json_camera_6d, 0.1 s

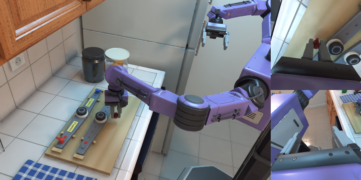R 384 -219 1058, -20 87 -45, -98 -17 11, 94. L -88 108 972, -7 80 60, -99 3 -16, 19. Camera 742, 8 -80 -60
{"right": {"position": [0.384, -0.219, 1.058], "rotation": [-0.023, -0.463, -0.886, -0.979, -0.169, 0.114], "gripper": 0.094}, "left": {"position": [-0.088, 0.108, 0.972], "rotation": [0.148, 0.605, -0.782, -0.986, 0.030, -0.163], "gripper": 0.019}}

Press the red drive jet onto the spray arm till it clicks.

{"right": {"position": [0.383, -0.219, 1.057], "rotation": [-0.024, -0.463, -0.886, -0.979, -0.170, 0.115], "gripper": 0.094}, "left": {"position": [-0.113, 0.114, 0.927], "rotation": [-0.332, 0.548, -0.768, -0.940, -0.256, 0.224], "gripper": 0.000}}
